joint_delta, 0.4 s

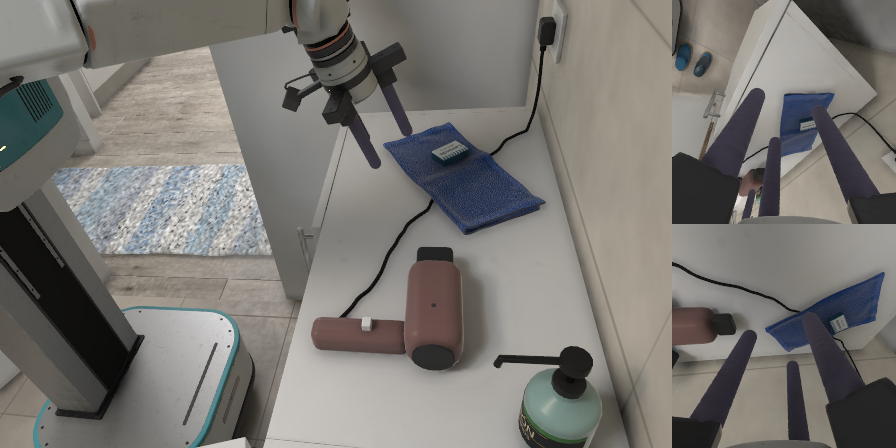R joints 115 19 65 80 -53 -75 28, 731 -11 164, 30 12 -95, -73 67 -14, 64. L joints 151 23 17 108 -37 -47 6, 637 244 159, 29 1 -96, 66 73 21, 65. Torso joints 706. Camera 818 -636 563, -21 73 -65, 98 16 -13

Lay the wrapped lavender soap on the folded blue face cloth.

R559578480570562437528500 L499501500498500499498500 T499
